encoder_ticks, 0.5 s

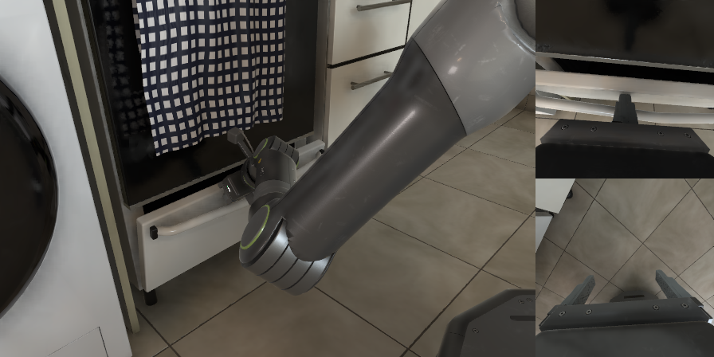R joints 58 -19 61 -5 -116 25, 599 35 463, 0 0 -100, 0 -100 0, 110. L joints -1 37 89 0 -57 56, 491 569 289, 51 51 -69, 71 -71 0, 0. Torso joints 242. Camera -303 452 768, 88 3 -48, 3 -100 -2
2703,1836,2739,1993,732,2336,110,2036,2468,3061,2050,1397,2685,0,242

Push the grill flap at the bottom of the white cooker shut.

2703,1835,2737,1992,734,2337,110,2105,2495,2966,2078,1439,2658,0,242
